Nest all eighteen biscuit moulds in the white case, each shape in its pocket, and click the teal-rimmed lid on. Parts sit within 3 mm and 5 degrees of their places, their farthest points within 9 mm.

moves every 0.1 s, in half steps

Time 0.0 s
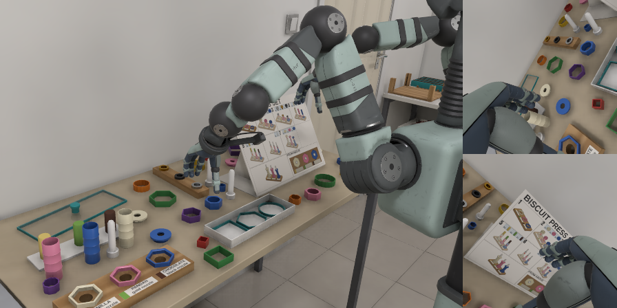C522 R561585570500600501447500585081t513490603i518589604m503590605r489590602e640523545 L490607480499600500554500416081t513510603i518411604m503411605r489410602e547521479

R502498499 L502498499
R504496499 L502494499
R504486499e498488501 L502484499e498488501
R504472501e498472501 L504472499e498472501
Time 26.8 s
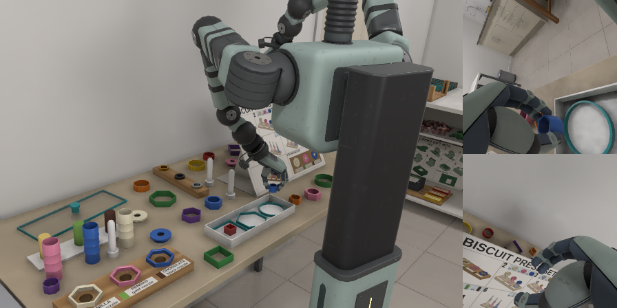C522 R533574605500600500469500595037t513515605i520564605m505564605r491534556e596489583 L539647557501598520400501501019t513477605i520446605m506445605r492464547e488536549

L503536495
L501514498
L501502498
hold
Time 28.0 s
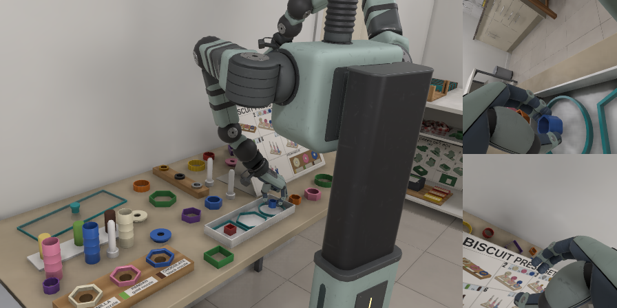C522 R533574605500600500469500595037t513515605i520564605m505564605r491534556e596490583 L539659557499598519400500499019t513477605i520446605m506445605r492464547e489547550

L501518498
L501512498
L501508498
hold
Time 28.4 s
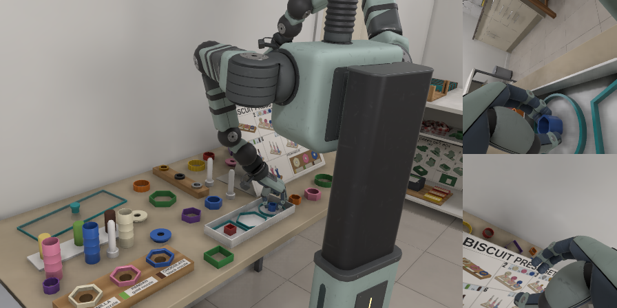C522 R533574605500600500469500595037t513515605i520564605m505564605r491534556e596489583 L539662557499598519400500499019t513477605i520446605m506445605r492464547e489550550

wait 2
L499500498t501494498i499503499m500503499
L499502498t499500500i500501500m500501500
Lt500501500i500499500m500499500
hold
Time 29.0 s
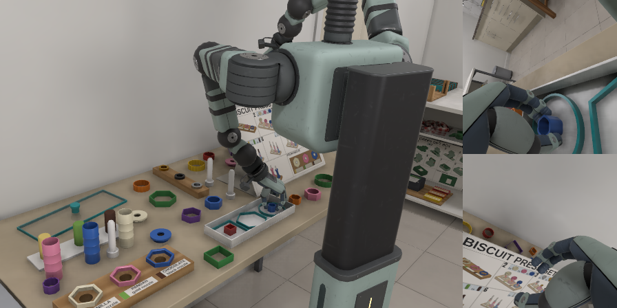C522 R533574605500600500469500595037t513515605i520564605m505564605r491534556e596489583 L539663557499598519400500499021t513479605i520445605m506445605r492464547e489551550

Lt500501500i500498500m500498500
hold
Lt500505500i500495500m500494500
L501498498t500507500i500492500m500492500r500501504
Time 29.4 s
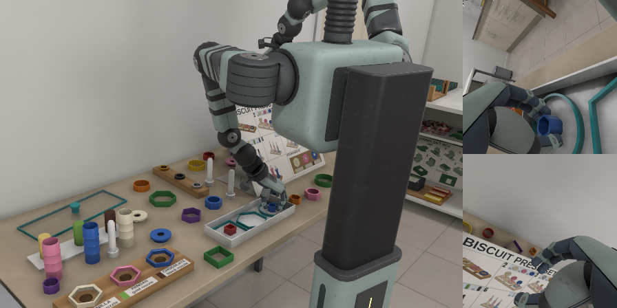C522 R533574605500600500469500595037t513515605i520564605m505564605r491534556e596490583 L539663557499598519400499499024t513480605i520443605m506443605r492464547e489551550

L501490498t500510500i500489501m500490500e492492498
L501478498t500508500i500491501m500492500r500501504e485486496
L501466498i500494500r500501504e477474492
Re498504508 L497456497500498500500r500501504e478464490
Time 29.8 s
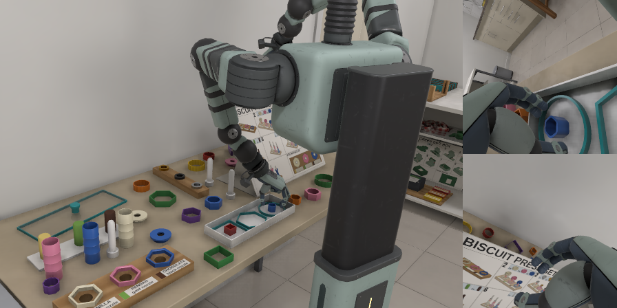C522 R533574605500600500469500595037t513515605i520564605m505564605r491534556e596490583 L539659557499598519400500499046t513490605i520431606m506431605r492465551e486548549

L479452486500492500500r500501504
L458452470498486499500
L433456455496478499500
R499498496 L416466444496472499500
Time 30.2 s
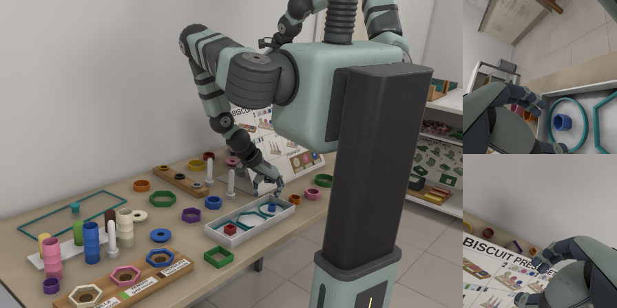C522 R533574605500600500469500595037t513515605i520564605m505564605r491534556e596490583 L531649551498598518401500489048t513491605i520430605m506431605r492466555e478539544

L407474439496466499500
L407478439496464499500
L410480441494462498500
L414482443494460498500
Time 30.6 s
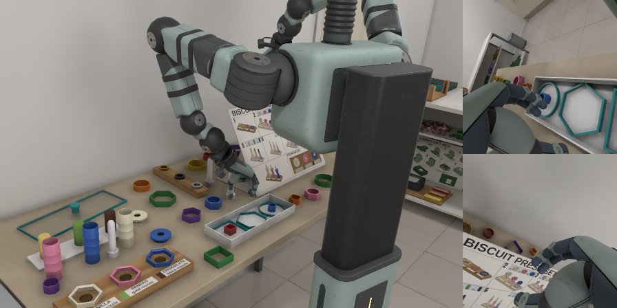C522 R533574605500600500469500595037t513515605i520564605m505564605r491534556e596490583 L511644539495599514407500464048t513491605i520430605m506431605r492466555e460535530

L418484445494460498500
L421486448495462497500
L424486450495462497500
L426488453495462497500
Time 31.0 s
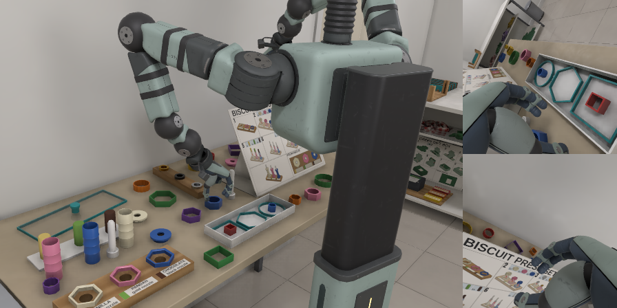C522 R533574605500600500469500595037t513515605i520564605m505564605r491534556e596490583 L494641527494599508421500439048t513491605i520430605m506431605r492466555e448531510

L428488453496460499500
L430488454497460497500
L432486455495462497500
L431486456497462497500
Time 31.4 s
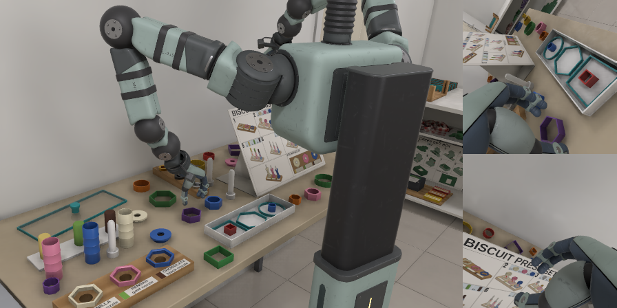C522 R533574605500600500469500595037t513515605i520564605m505564605r491534556e596490583 L480639518495600504439501421048t513491605i520430605m506431605r492466555e444526494

L433488457497460497500
L435488457497460495500
L435488457497462495500
L435488457497462495500
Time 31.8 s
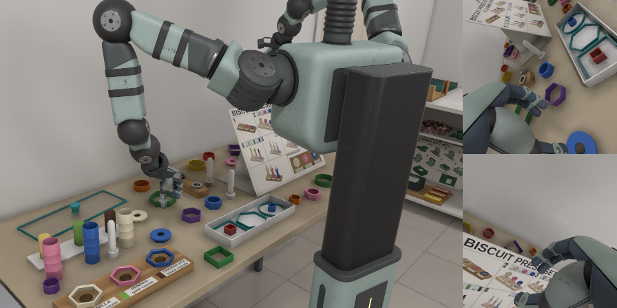C522 R533574605500600500469500595037t513515605i520564605m505564605r491534556e596490583 L464636508498600501467500406048t513491605i520430605m506431605r492466555e444522482

L435488457497462495500
L435488457499460496500
L435488456499460496500
L435488456499460496500
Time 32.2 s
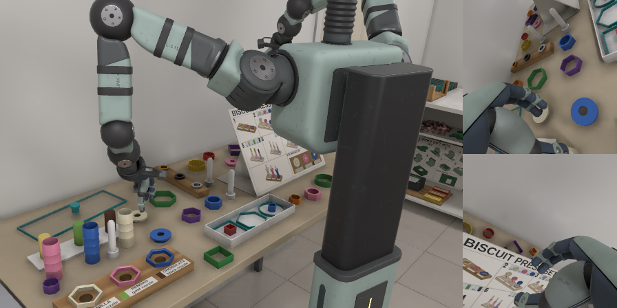C522 R533574605500600500469500595037t513515605i520564605m505564605r491534556e596490583 L450633499502600500495500400048t513491605i520430605m506431605r492466555e445520475

L435486457499462496500
L435486457501462496500
L435488456501460496500
L433488455501460496500
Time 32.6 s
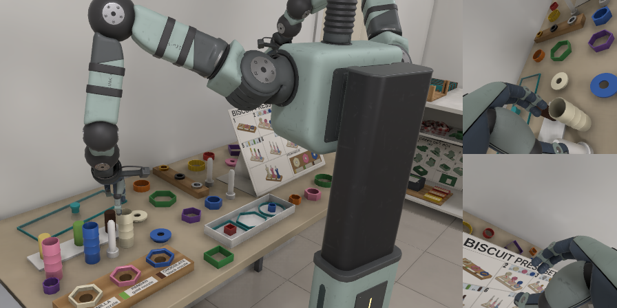C522 R533574605500600500469500595037t513515605i520564605m505564605r491534556e596490583 L438631491505600501520500402048t513491605i520430605m506431605r492466555e446519469

L432486455501460496500
L432486453502462494500
L432488453502462494500
L430486452503460497500
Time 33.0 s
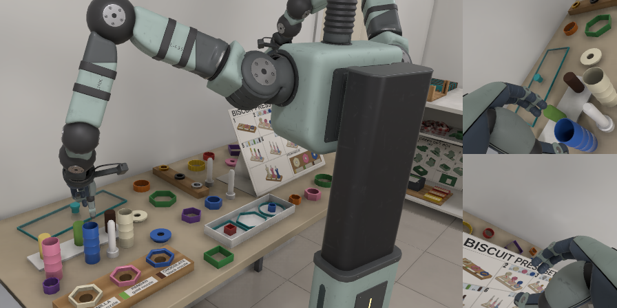C522 R533574605500600500469500595037t513515605i520564605m505564605r491534556e596490583 L421628480509599505549500413048t513491605i520430605m506431605r492466555e447520464

L429486450503460497500
L427488449503460497500
L424492444503460497500
L423496440503460497500
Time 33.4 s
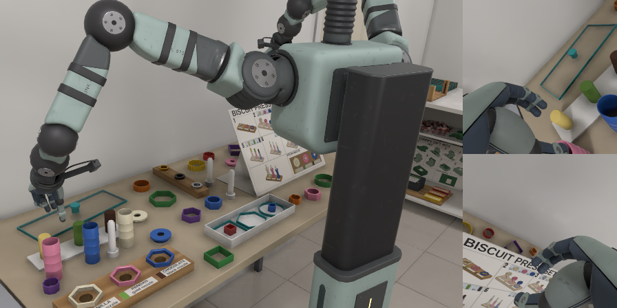C522 R533574605500600500469500595037t513515605i520564605m505564605r491534556e596490583 L405626469510599510572500431048t513491605i520430605m506431605r492466555e447523459

L431514434503462497500
L449536434504462499500
L494564453504462499500
L538582475504464499500
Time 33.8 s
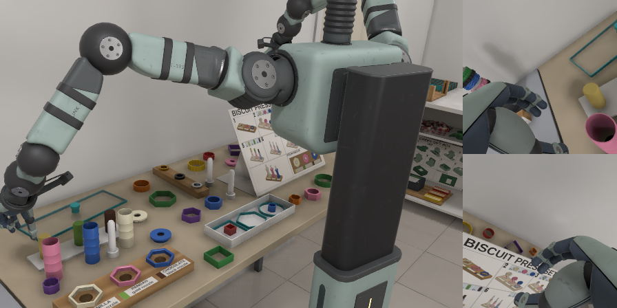C522 R532574605500600500469500595037t513515605i520564605m505564605r491534556e596490583 L395631457509598515587500451048t513491605i520430605m506431605r492466555e447532451

L559586489502468499500
L557580497502474501500
L542564499502482501500
L525546499502488501500
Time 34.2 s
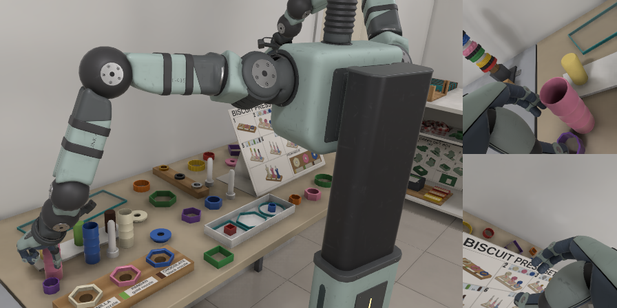C522 R533574605500600500469500595037t513515605i520564605m505564605r491534556e596490583 L406651455506598520596500472048t513491605i520430605m506431605r492466555e448542446

L513524497500494500500
hold
L502498501
hold
